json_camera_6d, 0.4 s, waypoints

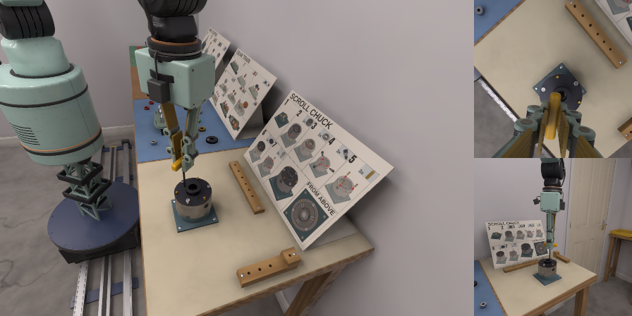R -129 3 551, -9 78 62, 88 36 -31, 14. Base. Camera 1419, 9 -78 -62
{"arm": {"position": [-0.129, 0.003, 0.551], "rotation": [0.467, -0.517, 0.717, 0.879, 0.358, -0.315], "gripper": 0.014}, "base": [0.000, 0.000, 0.000]}

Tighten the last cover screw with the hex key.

{"arm": {"position": [-0.125, 0.008, 0.541], "rotation": [-0.177, -0.623, 0.762, 0.980, -0.043, 0.192], "gripper": 0.012}, "base": [0.000, 0.000, 0.000]}
